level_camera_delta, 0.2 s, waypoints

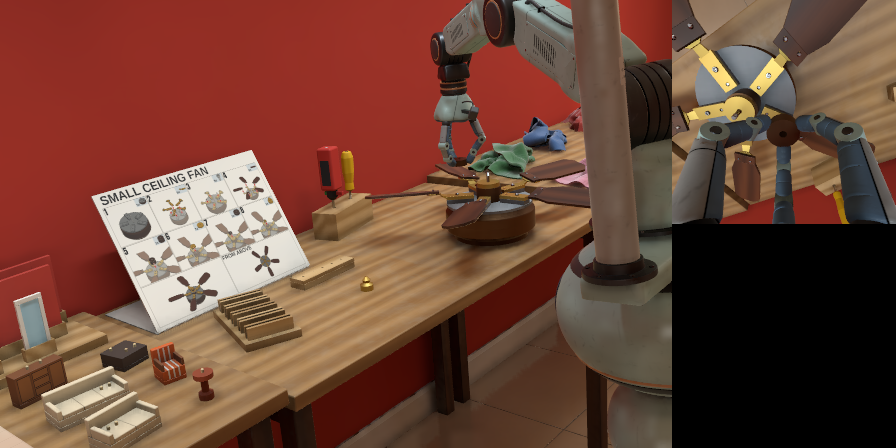R 236 417 1813, 0 100 -1, -98 0 20, 32, tips 0 -25 145, 20 12 145, -20 11 145. Base. Camera 617, -3 29 96, 99 11 0

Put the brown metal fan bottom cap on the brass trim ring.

R547505520500509500485t500507498i491495496m509495496
